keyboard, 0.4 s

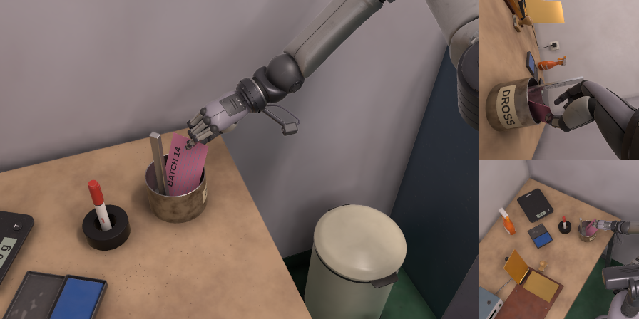R -77 646 671, -65 76 -1, -53 -46 -71, 12, tips 12 22 104, 13 57 105, 5 36 62, -8 34 55. Camera 1525, 0 72 70, 100 0 0

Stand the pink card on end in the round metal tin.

> f6 s5 k1 q1 j2
